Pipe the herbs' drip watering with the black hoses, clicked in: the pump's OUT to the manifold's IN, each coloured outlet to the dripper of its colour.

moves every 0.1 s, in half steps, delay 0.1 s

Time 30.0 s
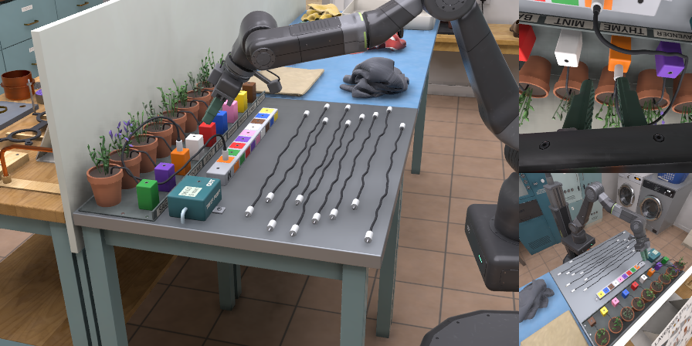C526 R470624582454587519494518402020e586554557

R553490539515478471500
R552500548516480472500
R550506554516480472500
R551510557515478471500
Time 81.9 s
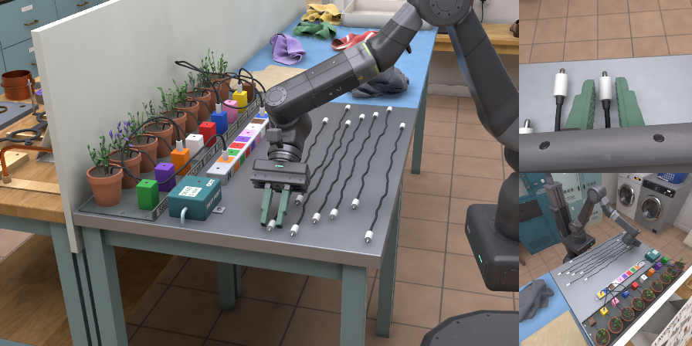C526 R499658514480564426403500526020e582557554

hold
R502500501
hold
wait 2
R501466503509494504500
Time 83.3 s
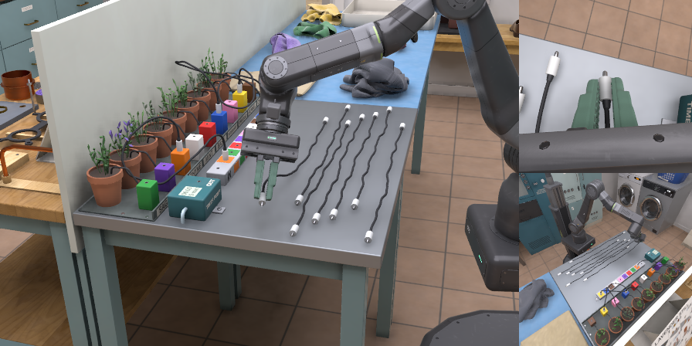C526 R495645521484582445402479497012e588554551

R484484520528478516500
R485484521529478515500
R484484520527480514500
R484484520526480515500
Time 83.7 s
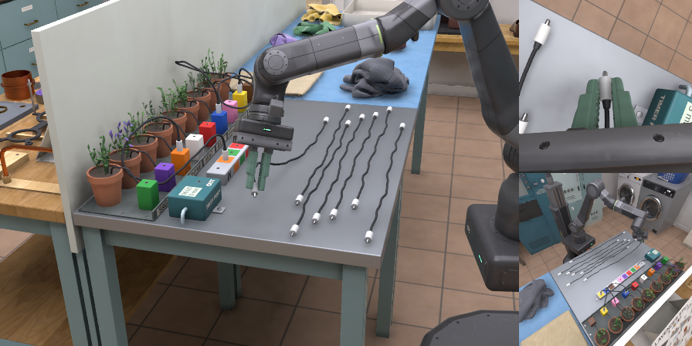C526 R491642525482590460408471476012e588554548

R483484522526480515500
R483482522526480515500
R484482520526480515500
R484482520526478515500
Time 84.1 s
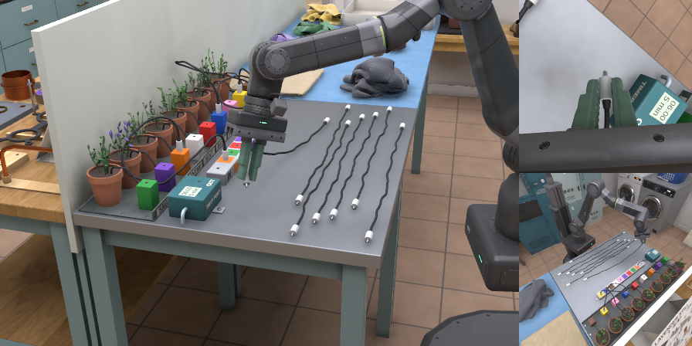C526 R487639530477594475416467456012e589553547

R483482522527478514500
R481482521527480514500
R482482519526480515500
R482484519526480515500
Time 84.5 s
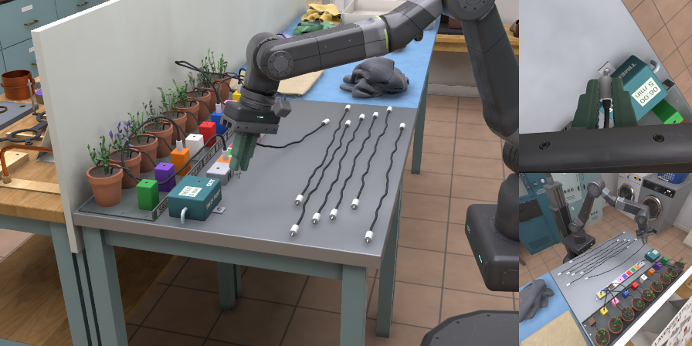C526 R482635534469595489428470437012e590553545

R479488520526480515500
R476494517526478515500
R474498516526478515500
R473502515528480516500
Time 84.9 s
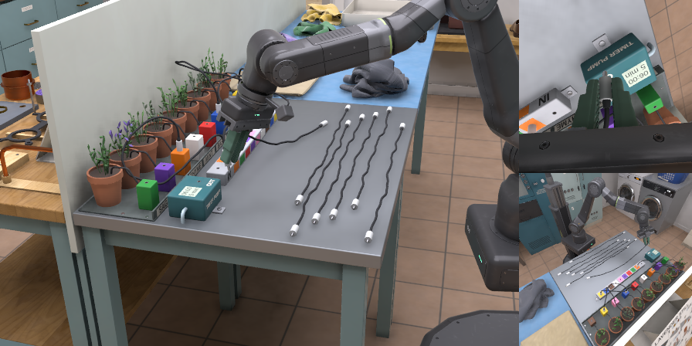C526 R477633538460591502443476421012e589554544

R471506517528480516500
R470510516526480515500
R468512515527480514500
R469514513527480514500
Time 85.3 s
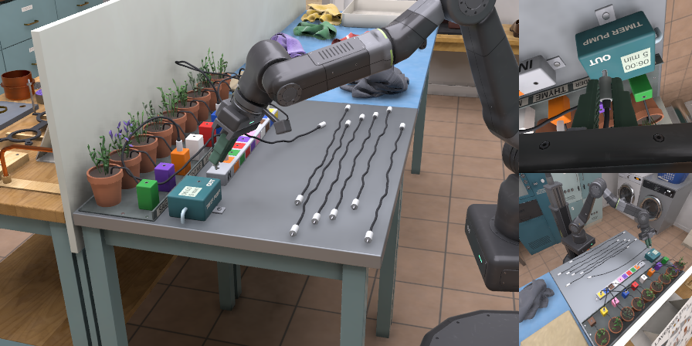C526 R470635541448585512458488410012e587555542

R470512511524480514500
R474516509516486511500
R480522508508494506500
R488516507503498502500
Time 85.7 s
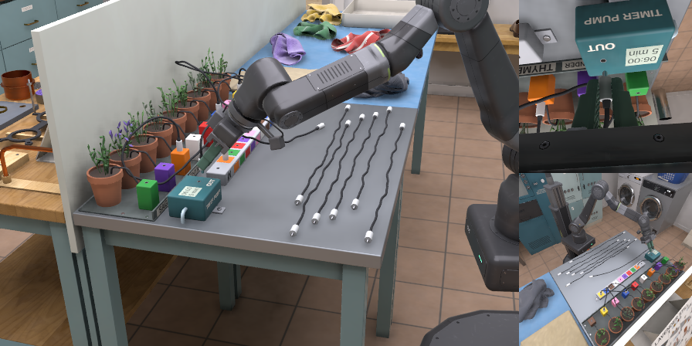C526 R464639543440578518470499405012e583558541

hold
hold
hold
hold
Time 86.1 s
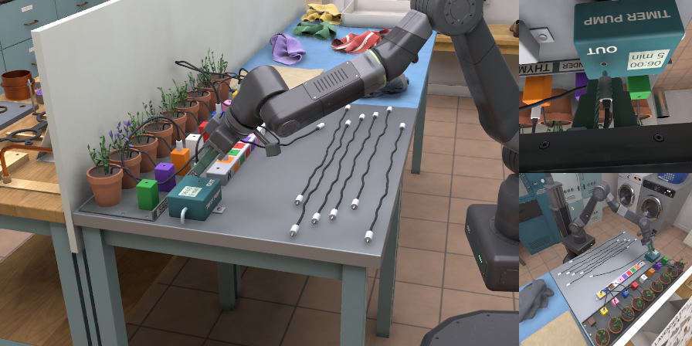C526 R463640544439577519471500404012e582559541

hold
hold
hold
R502504501
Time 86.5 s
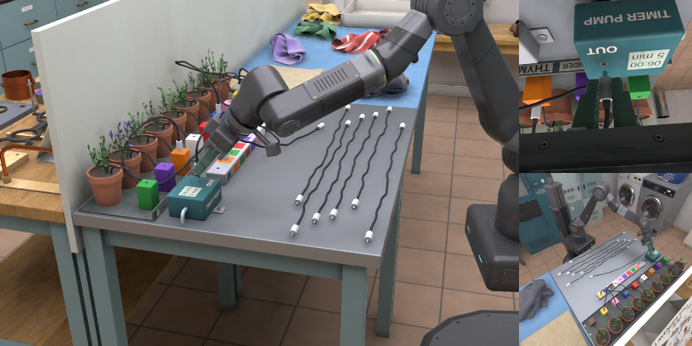C526 R463640544439577519471500404012e582559541

R502510501
R502514501
R503516499498500499500
R503520499498500496500
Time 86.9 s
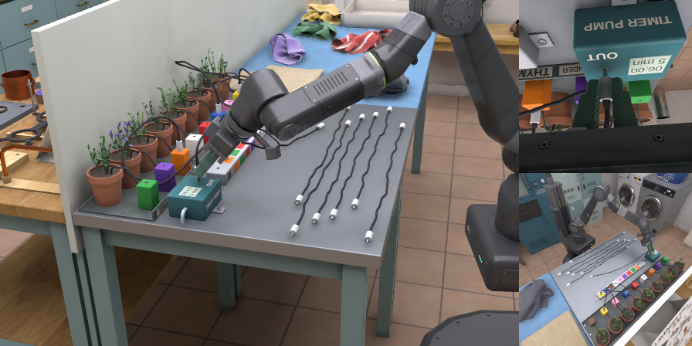C526 R463643544439577519471500404012e581559541

R504530501499500494500
R504544501498500492500
R504548501
R504544501498500492500
